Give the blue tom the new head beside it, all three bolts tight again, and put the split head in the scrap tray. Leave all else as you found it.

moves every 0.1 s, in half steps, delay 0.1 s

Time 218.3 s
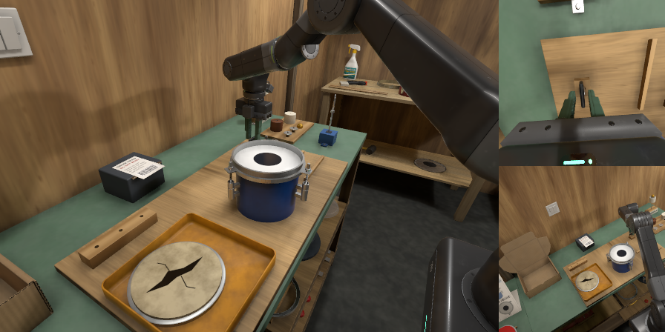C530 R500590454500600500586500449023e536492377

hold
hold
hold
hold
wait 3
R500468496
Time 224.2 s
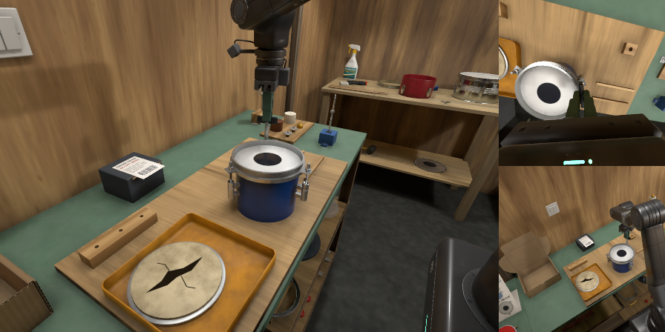C530 R507555407500600500542500591007e552450340

R501486498500516500500
R501486498502464501500
R501492498500424500500
R501498498500402500500
R501500498500394500500
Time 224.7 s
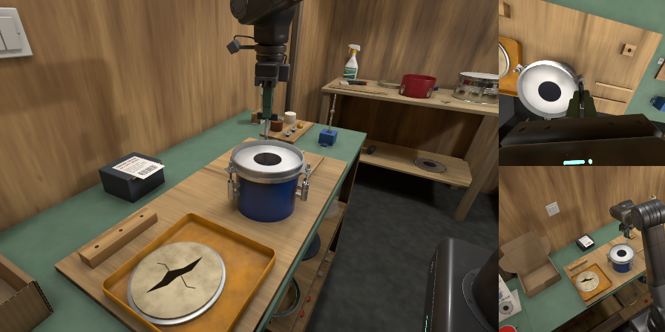C530 R507553407500600500503500600007e552449340

R503498497500390500500
R503498497498388499500
R501498498498388499500
R501498498500388500500
R501498498500386500500
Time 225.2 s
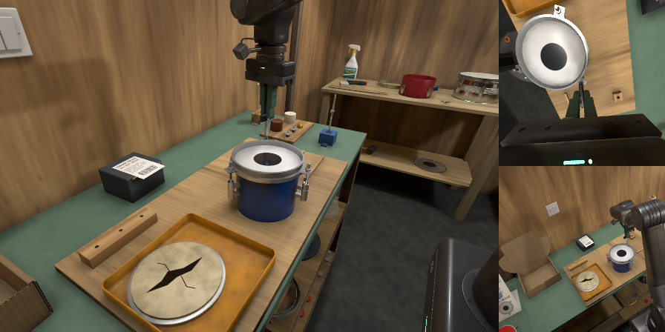C530 R507553407500600500414500550007e552449339

R501498498500386500500
R501500498500388500500
R503498499500388500500
R503498499498388499500
R503498499498388499500
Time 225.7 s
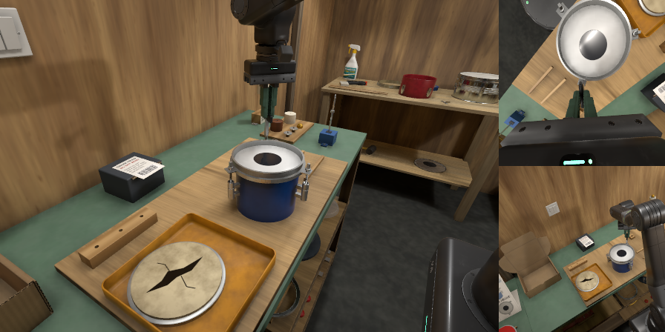C530 R507553407500600500415500447007e552449340

R501498498500386500500
R501498498500386500500
R501498498500388500500
R501498498500388500500
R501498498500388500500
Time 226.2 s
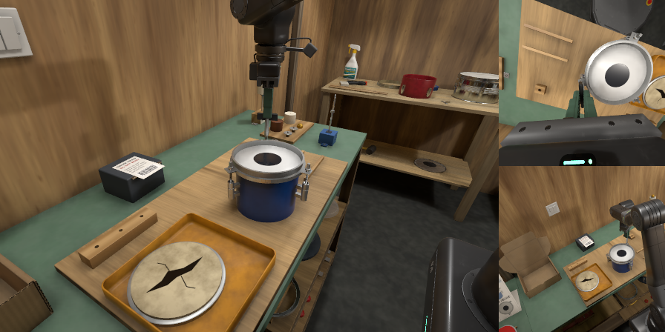C530 R507553407501600500497500400007e552449340

R501498498500388500500
R501500498499386502500
R503500499499390502500
R503500499500412500500
R501502498500438500500
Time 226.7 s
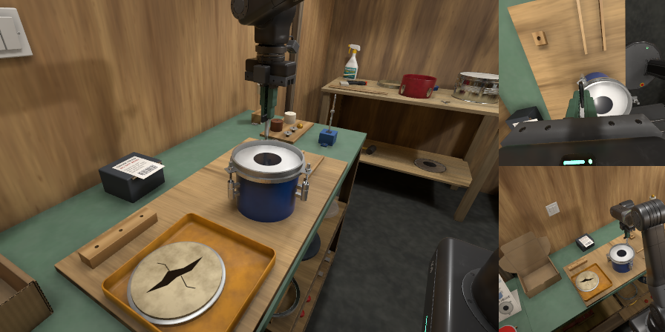C530 R507553407500600500585500448007e552449340

R501506498500468500500
R501510498
hold
hold
hold
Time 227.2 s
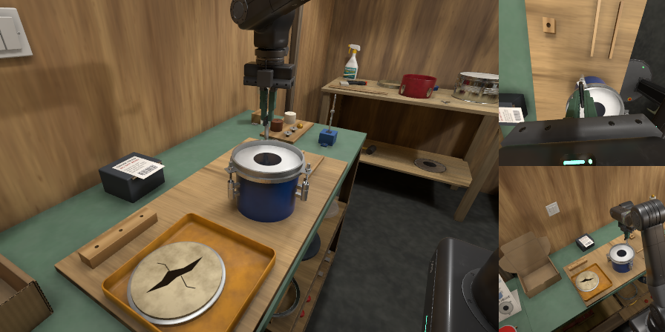C530 R507555407500600500594499466007e552450340

R501500498502548501500
R501500498502598501500
R501498498500614500500
R501498498500614500500
R501498498502616501500
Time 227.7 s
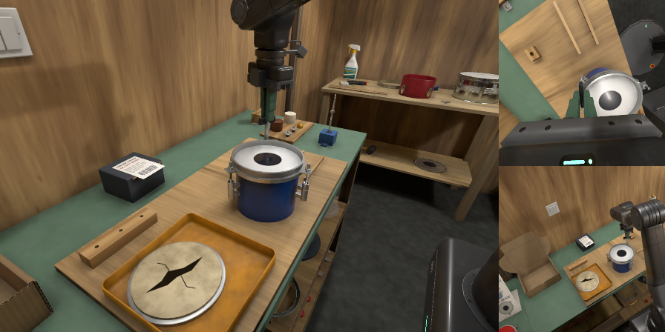C530 R507555407501600500541500409007e552450340

R501498498502616501500
R501498498499616502500
R501498498499616502500
R501498498502616501500
R501498498502616501500
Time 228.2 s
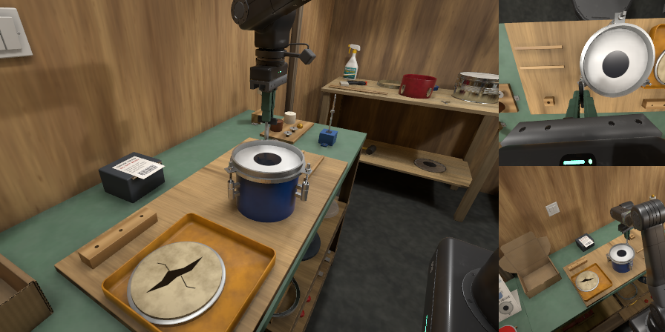C530 R507556407500600500435500424007e552450340

R501498498500614500500
R501498498500614500500
R501498498502616501500
R501498498502616501500
R501498498501616503500
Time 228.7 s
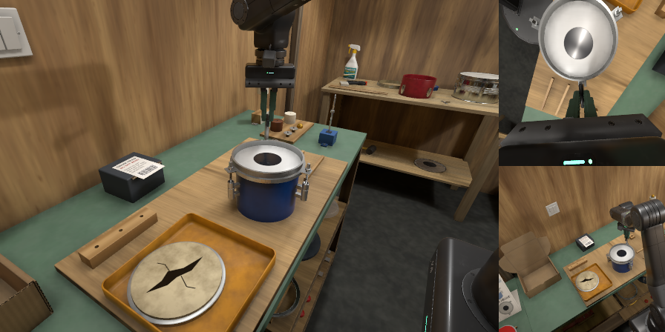C530 R507556406501600500403500524007e552450340

R501498498499616502500
R500498500500616500500
R500498500500616500500
R501498498502616501500
R501498498502616501500
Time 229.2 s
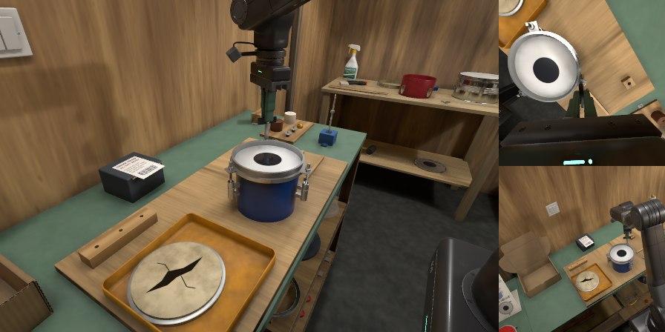C530 R507556407500600499468501595007e552450340

R501498498502614501500
R501498498502606501500
R501492498500566500500
R501486498500516500500
R501486498500466500500
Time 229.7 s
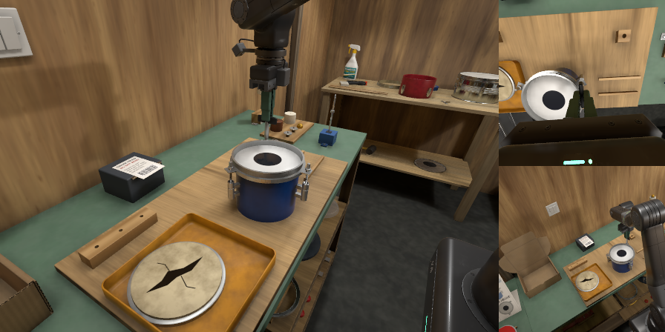C530 R507555407500600500549500587007e552450340

R501492498500426500500
R501498498500402500500
R501498498500392500500
R501498498500390500500
R503498499500388500500
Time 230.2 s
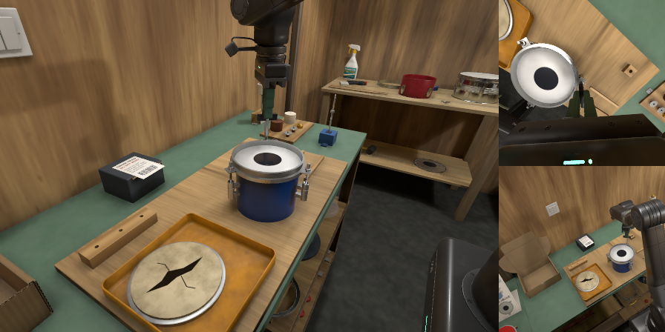C530 R507553407500600500471500596007e552449339

R503498497500388500500
R502498496498388499500
R501498498498388499500
R501500498500388500500
R503498499500386500500
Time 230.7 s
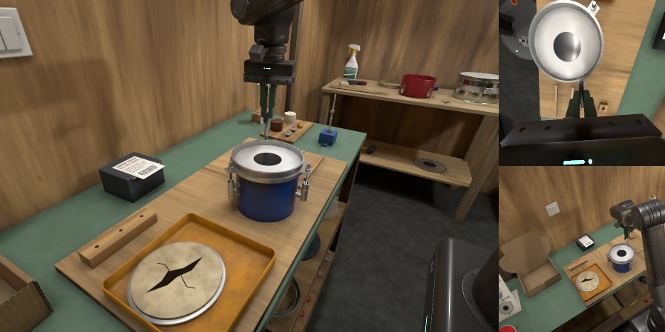C530 R507553407500600500402500520007e552449340

R503498499500386500500
R501498498500388500500
R501498498500388500500
R501498498500388500500
R503498499500388500500
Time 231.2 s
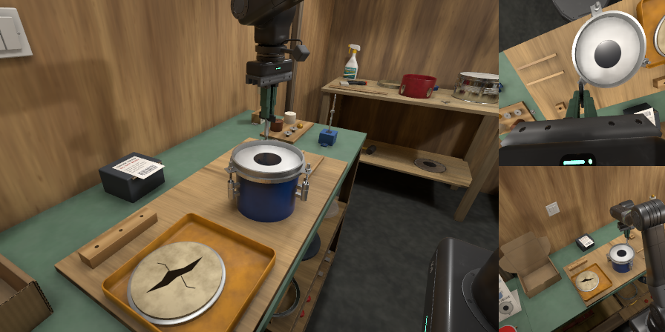C530 R507553407500600500446500416007e552449340

R503498499500386500500
R501498498500386500500
R501500498500388500500
R501500498500388500500
R501498498500388500500
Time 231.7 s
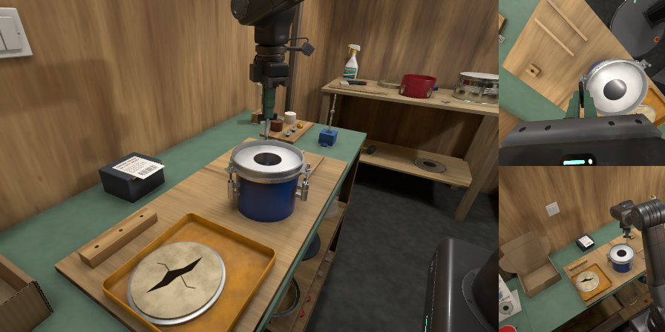C530 R507554407500600500549500413007e552449340

R501498498500392500500
R501500498502412501500
R501502498502438501500
R501506498500466500500
R501510498
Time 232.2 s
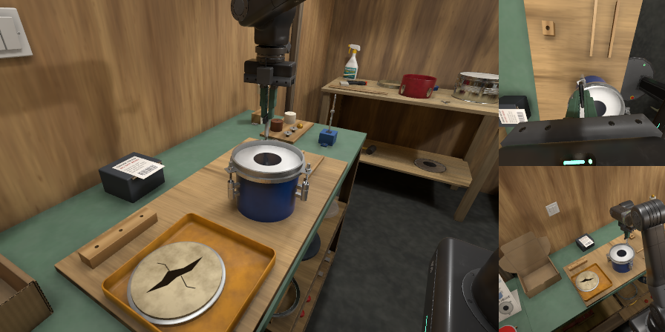C530 R507554407500600500594500466007e552449340

R501508498
hold
hold
hold
R503498499500548500500
R503498499500598500500
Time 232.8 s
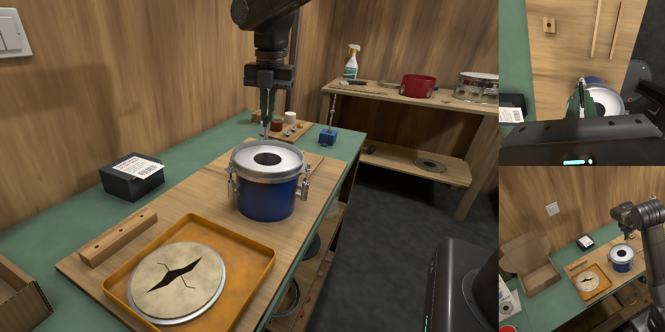C530 R507556407500600500592500462007e552450340

R501498498500614500500
R501498498500616500500
R501498498502616501500
R501498498502616501500
R501498498500616500500
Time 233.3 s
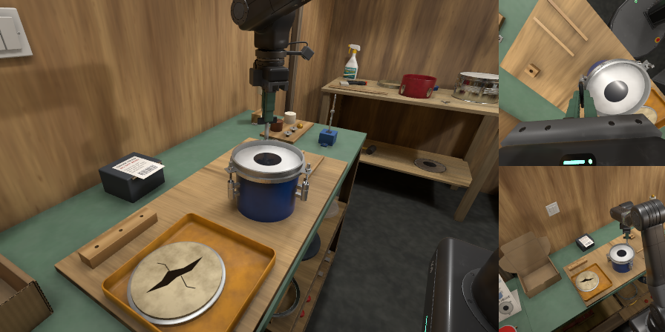C530 R507556407500600500508500400007e552450340

R501498498499616502500
R501498498500616500500
R501498498500614500500
R501498498502614501500
R501498498502616501500
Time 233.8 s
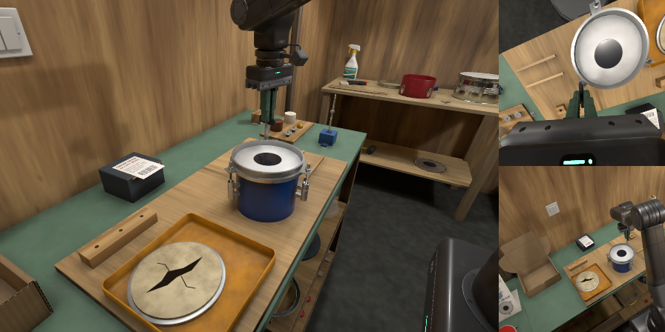C530 R507556407500600500414500448007e552450340

R501498498500616500500
R501498498500616500500
R501498498502616501500
R501498498502616501500
R501498498502616501500
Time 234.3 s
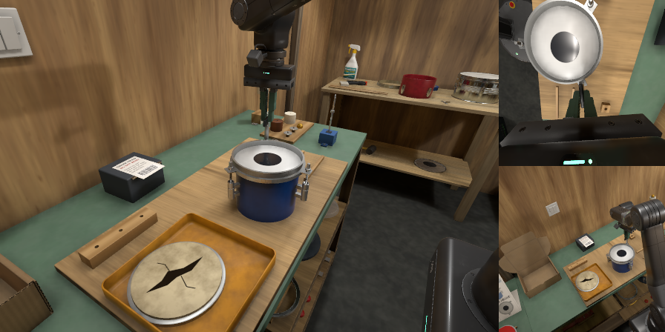C530 R507556406500600500416500554007e552450340

R501498498499616502500
R500498500499616502500
R500498500500616500500
R501498498502616501500
R501496498502606501500
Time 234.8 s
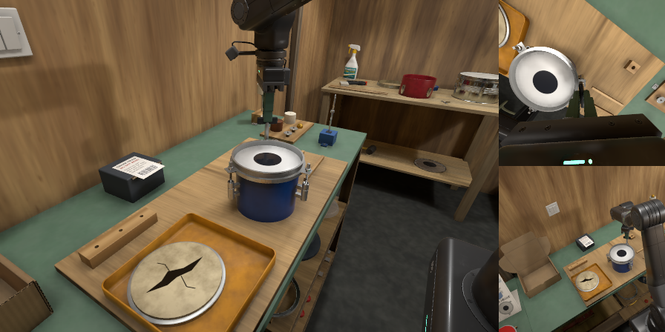C530 R507556407500600499512501599007e552450340

R501492498502566501500
R501486498500516500500
R501486498500464500500
R501492498500426500500
R501498498500404500500
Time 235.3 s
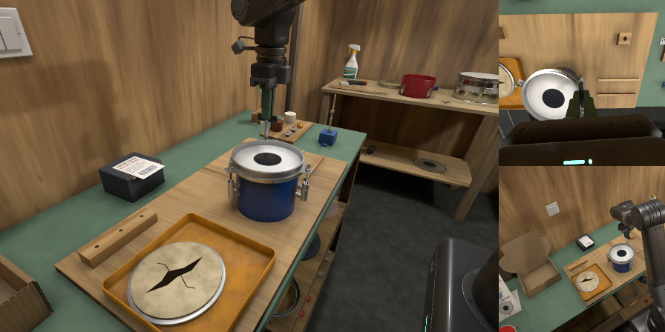C530 R507554407500600500539500592007e552449340

R501498498500392500500
R501498498500388500500
R501498498500388500500
R503498497500388500500
R503498497500388500500
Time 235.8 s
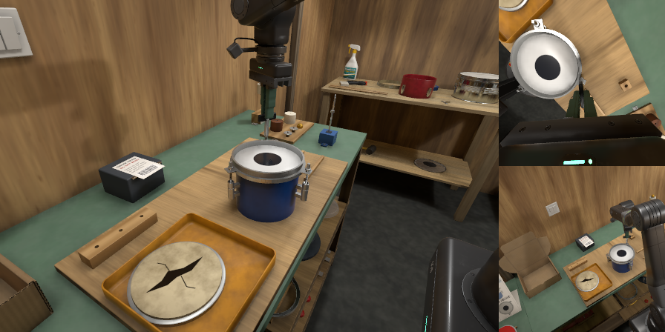C530 R507554407500600500434500575007e552449340

R501498498500388500500
R501500498500388500500
R501500498500388500500
R503498499500386500500
R503498499500386500500
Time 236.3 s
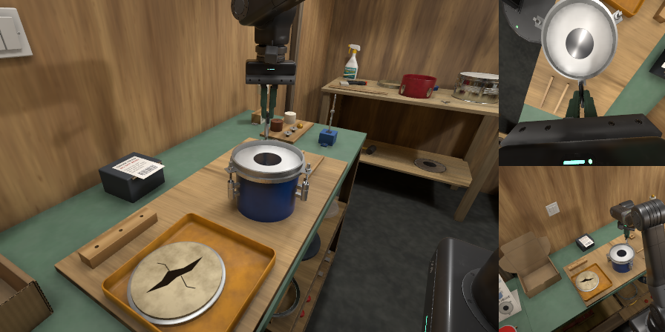C530 R507554407500600500403500477007e552449340

R501498498500388500500
R501498498501388498500
R503498499501388498500
R501498498500388500500
R501498498500386500500
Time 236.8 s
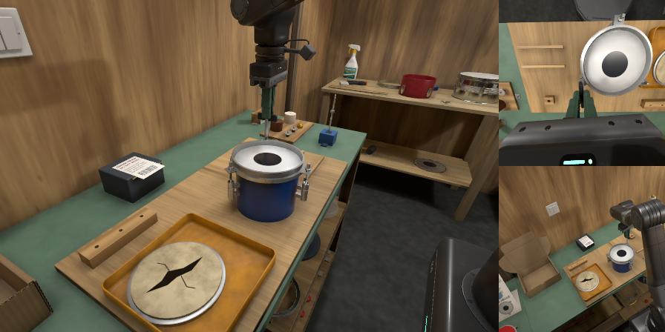C530 R507554407501600500475500403007e552449340

R501498498500386500500
R501498498500388500500
R503498499500388500500
R503500499500392500500
R501500498499412502500
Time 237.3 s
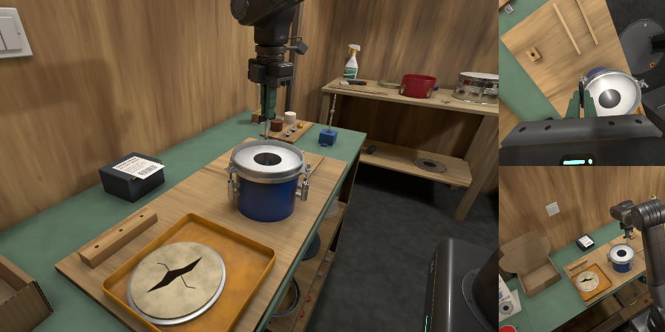C530 R507554407501600500574500433007e552449340

R501502498499438502500
R501508498500468500500
R501510498500490500500
R501506498
R501500498502500501500
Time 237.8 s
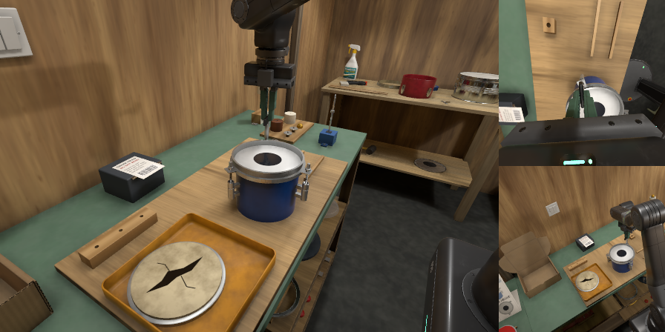C530 R507556407500600500594500467007e552450340

hold
hold
R501498498500548500500
R501498498500598500500
R501500498500614500500
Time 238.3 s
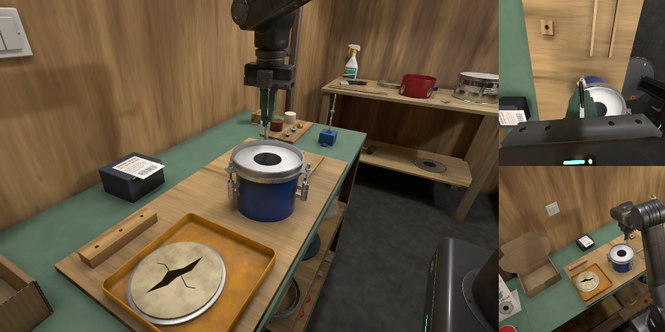C530 R507556407500600500583500444007e552450340

R501500498500616500500
R501500498500616500500
R501500498502616501500
R501500498502616501500
R501498498499616502500
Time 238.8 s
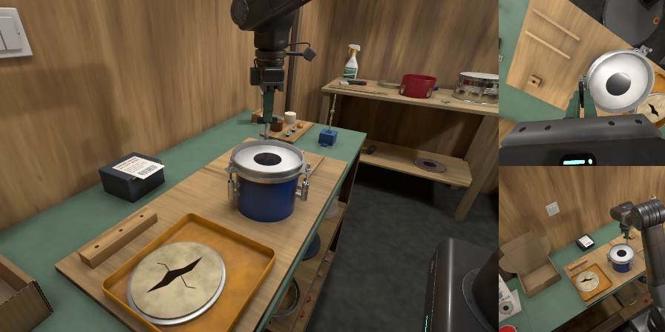C530 R507556407500600500486500401007e552450340

R501498498499616502500
R501498498502616501500
R501498498502616501500
R501498498500616500500
R501498498500616500500
